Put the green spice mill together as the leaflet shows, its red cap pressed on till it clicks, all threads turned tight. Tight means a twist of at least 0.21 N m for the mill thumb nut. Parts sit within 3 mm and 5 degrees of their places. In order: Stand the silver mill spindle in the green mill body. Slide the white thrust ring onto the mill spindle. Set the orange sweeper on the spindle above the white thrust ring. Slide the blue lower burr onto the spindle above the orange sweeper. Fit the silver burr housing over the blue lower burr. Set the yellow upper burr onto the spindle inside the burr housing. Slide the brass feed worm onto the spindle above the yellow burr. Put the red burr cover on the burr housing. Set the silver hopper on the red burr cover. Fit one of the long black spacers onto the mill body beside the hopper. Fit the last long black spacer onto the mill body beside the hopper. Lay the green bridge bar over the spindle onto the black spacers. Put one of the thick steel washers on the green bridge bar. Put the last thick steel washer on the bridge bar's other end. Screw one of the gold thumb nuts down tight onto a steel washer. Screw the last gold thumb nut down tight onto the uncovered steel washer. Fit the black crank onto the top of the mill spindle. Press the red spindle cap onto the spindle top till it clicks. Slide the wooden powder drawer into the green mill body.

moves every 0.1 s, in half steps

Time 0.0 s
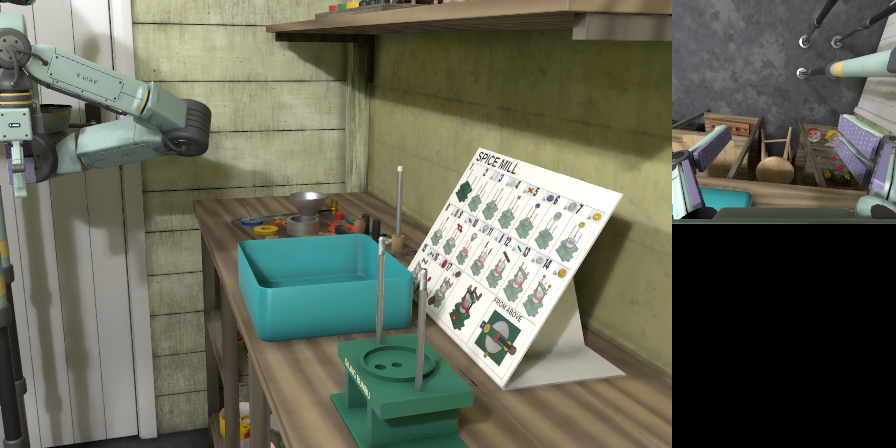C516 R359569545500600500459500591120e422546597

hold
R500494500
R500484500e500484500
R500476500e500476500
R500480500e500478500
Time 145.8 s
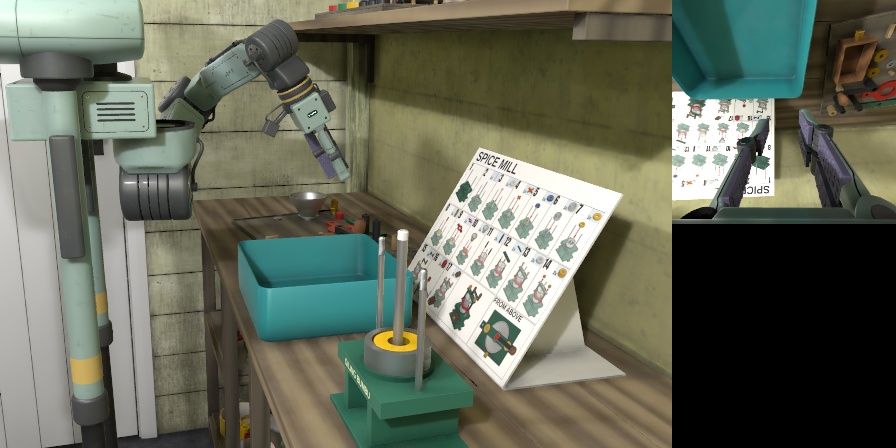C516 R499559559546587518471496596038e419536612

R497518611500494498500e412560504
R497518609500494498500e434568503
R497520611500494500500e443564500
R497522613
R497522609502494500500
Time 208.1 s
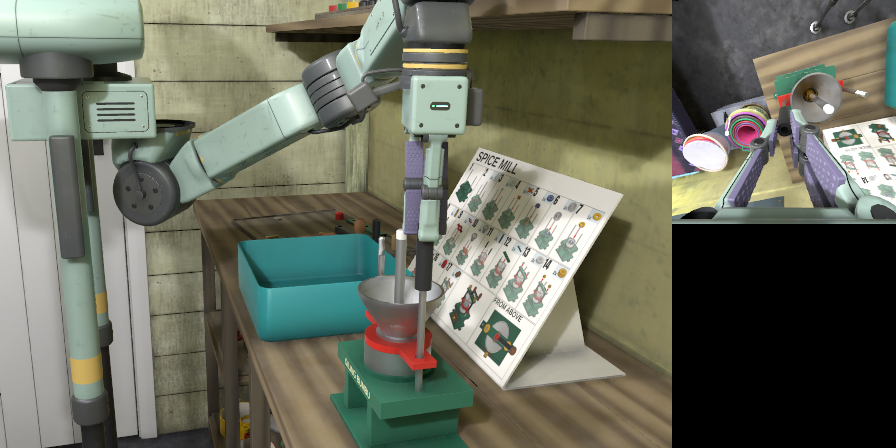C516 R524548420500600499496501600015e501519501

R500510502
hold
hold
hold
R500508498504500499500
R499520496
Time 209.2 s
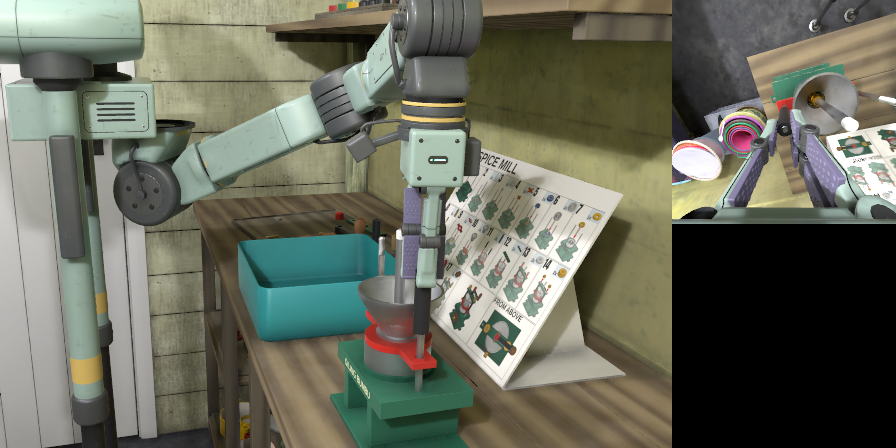C516 R524561419499600501497499600015e504525503

R500532500
R500522500
R500514500
R500506500
R500504500
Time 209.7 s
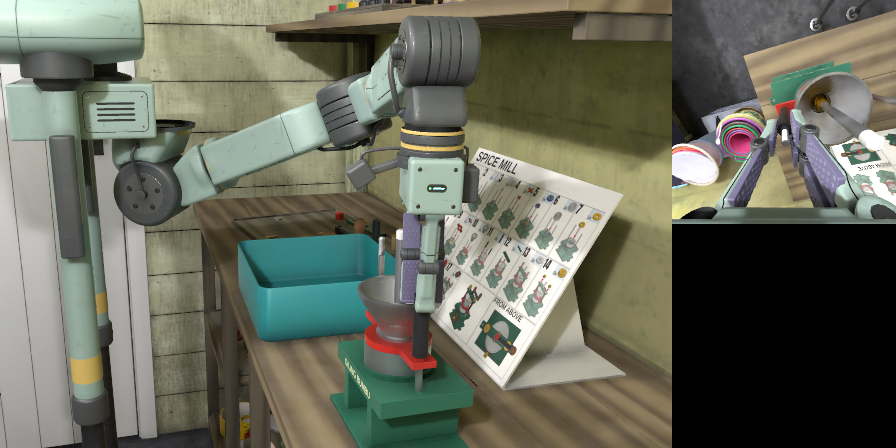C516 R524567419499600501496499600015e506527504

hold
hold
hold
R500498500500500498513
hold
hold
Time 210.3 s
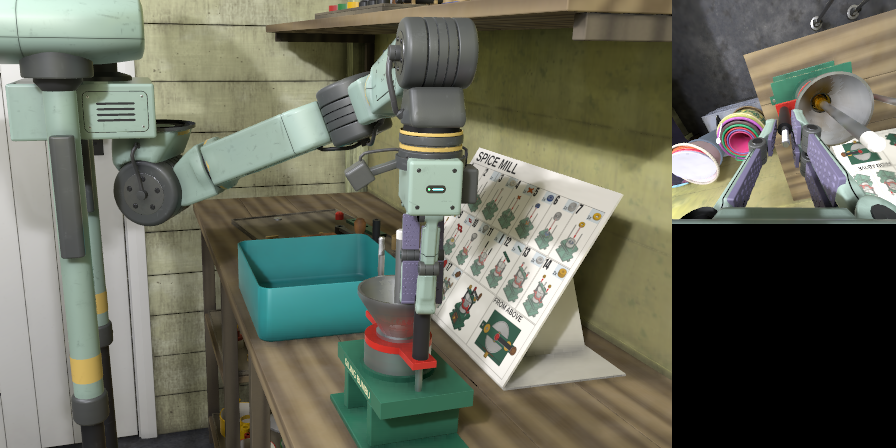C516 R524567419500600501496499600021e506527505

hold
hold
hold
R500490500
R500472500e491482493
R500444500e484470486
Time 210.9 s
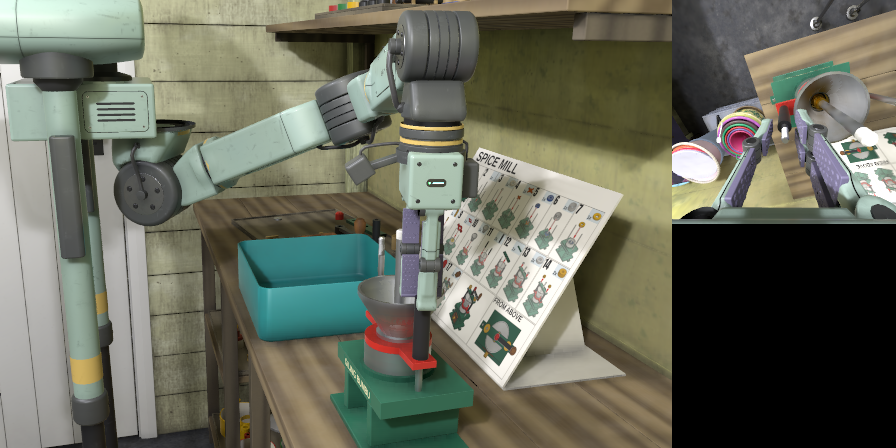C516 R524564419500600501496499600028e505526504

R500414500e475462477
R499408504e475462477
R496422515e479466493
R489448538500500500504e494474527
R483478569e508482572
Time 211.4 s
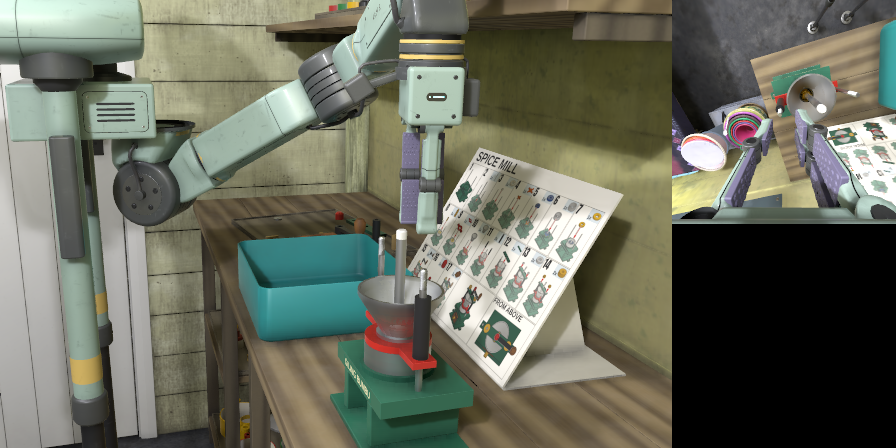C516 R523545423500600501497500600029e500517503

R478500594e516490603
R474510606e514496617
R474518608e508502618
R477526610e502508619
R479532610e497516613
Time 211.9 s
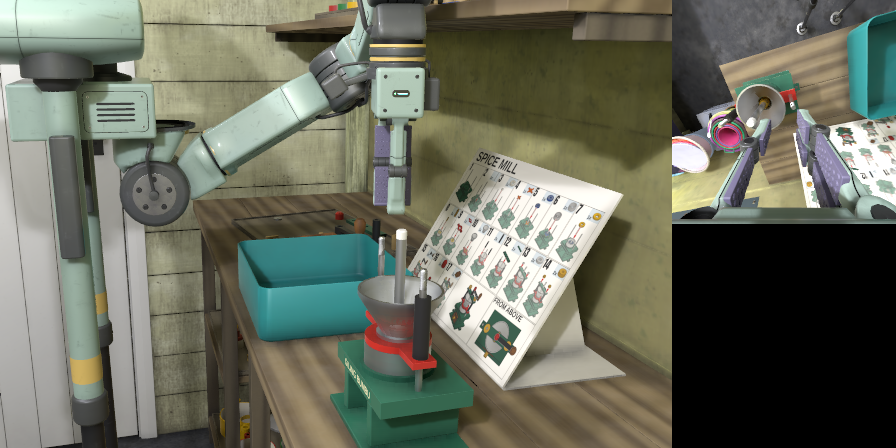C516 R517547449501600500497500600032e502516533

R480536610e493524610
R482540607e486530609
R486540605e482532603
R486544609e476538604
R488546609e469542601
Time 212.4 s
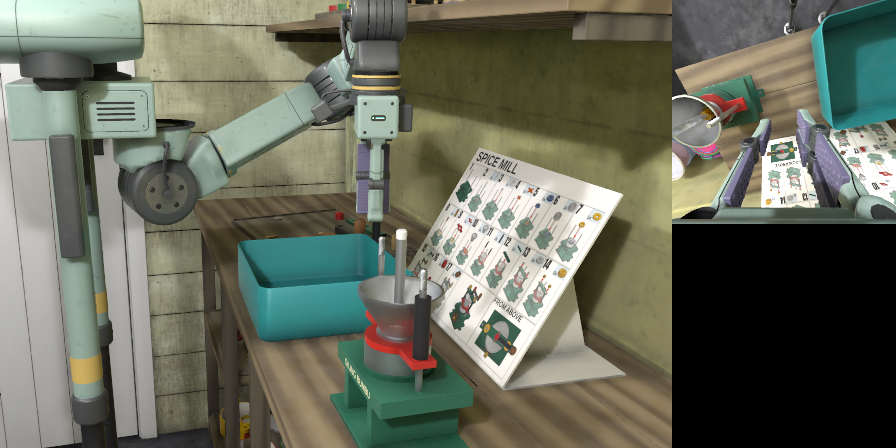C516 R512557478501600500497500600032e498524562

R490546606e463546598
R492544606e454544593
R492544608e430522596
R496540607e419512590
R497536609e409506585
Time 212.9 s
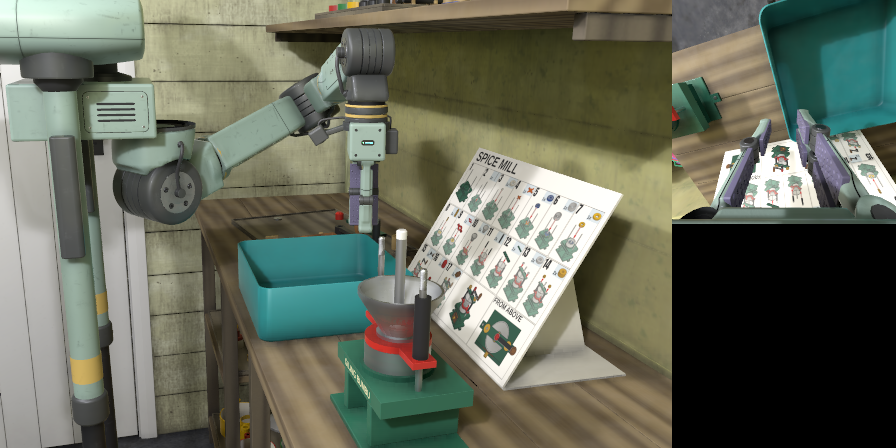C516 R510569506501600500496500600032e483533588

R499534609e411518577
R501530611e406512567
R503526611e405510557
R503520613e401498546
R505518612e404498537
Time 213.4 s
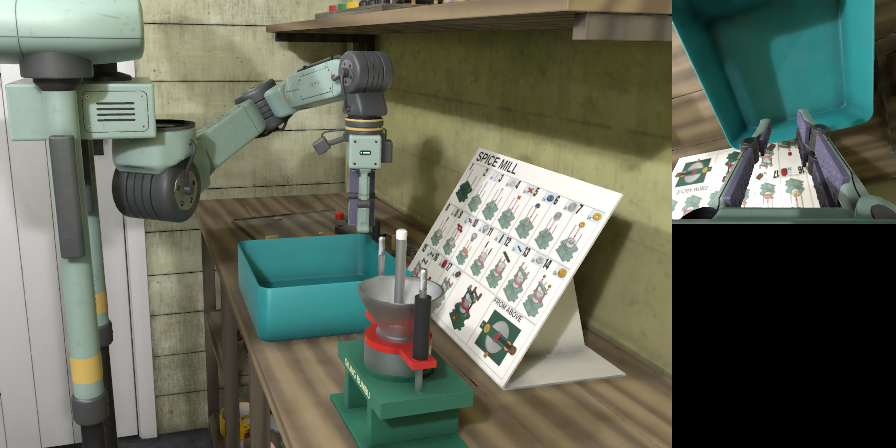C516 R511577535500600500497500600032e458536606

R507514612500498500500e419510529
R509512612e424508522
R512512615e429496514
R511510614e445502509
R515510611e459518512
